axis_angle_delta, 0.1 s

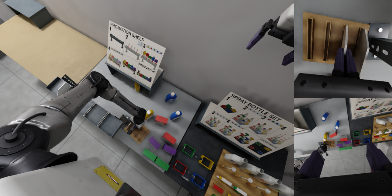R 629 -123 1519, 0 0 -100, 0 -100 0, 94. L 266 174 891, -34 5 -94, 14 99 0, 3. Base. Head 34 69. Camera 206 32 1799, 30 20 -93, 57 -82 0

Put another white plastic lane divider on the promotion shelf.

right position: 0.0 0.0 0.0
left position: 0.1 0.1 1.3; rotation: 0.77 -0.61 0.19 0.1; gripper: 0.0
base: 0.0 0.0 0.0
